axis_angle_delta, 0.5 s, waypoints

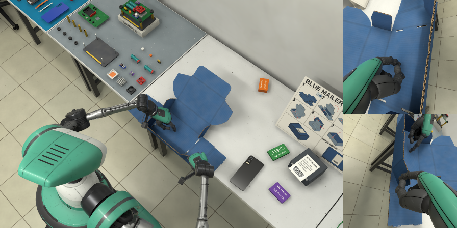R 468 -222 54, 9 -12 -99, 37 92 -7, 0, tips 33 78 95, 29 109 122, 5 41 64, -10 38 59, -22 38 54. L 522 65 22, -11 12 -99, -65 74 16, 0, tips 33 -78 95, 29 -110 121, 5 -40 64, -10 -37 59, -22 -38 54. Base. Camera 22 -651 1699, 30 38 -87, 69 -72 -7

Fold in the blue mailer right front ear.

right position: 3.2 6.6 1.1; rotation: -0.43 0.59 0.68 19.1; thumb: 0.0 0.0 0.0; index: -0.1 0.1 -0.1; middle: 0.0 0.0 0.1; ring: 0.0 -0.1 0.0; little: 0.0 0.0 0.0
left position: -0.2 0.2 -0.9; rotation: 0.74 0.67 -0.06 2.4; thumb: 0.0 0.0 -0.1; index: 0.0 0.4 0.1; middle: 0.0 0.0 0.0; ring: 0.0 0.0 0.0; little: 0.0 0.0 -0.1
base: 0.0 0.0 0.0
